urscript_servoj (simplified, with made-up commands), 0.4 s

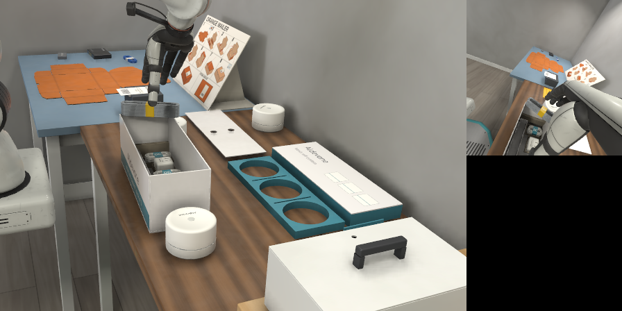R joints 8 2 111 11 95 -123, 453 90 242, -20 6 -98, 20 98 2, 136, tips 21 -20 174, 30 152 176, 6 150 177, -18 153 171, -39 148 145. Torso joints 472. Base. Camera 119 -1203 655, 37 84 -41, 92 -38 5
servoj([0.1393, 0.0300, 1.9433, 0.1904, 1.6658, -2.1533])
rq_move(0)
set_thumb([0.021, -0.020, 0.174])
set_index([0.030, 0.152, 0.176])
set_middle([0.006, 0.150, 0.177])
set_ring([-0.018, 0.153, 0.171])
set_little([-0.039, 0.148, 0.145])
set_torso([0.472])
set_base([0.000, 0.000, 0.0000])

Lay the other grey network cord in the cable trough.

servoj([0.0896, -0.2340, 2.1839, 0.4093, 1.1755, -1.5311])
set_thumb([0.020, -0.032, 0.166])
set_index([0.030, 0.163, 0.169])
set_middle([0.006, 0.163, 0.170])
set_ring([-0.018, 0.164, 0.164])
set_little([-0.039, 0.159, 0.138])
set_base([0.000, 0.000, -0.0001])
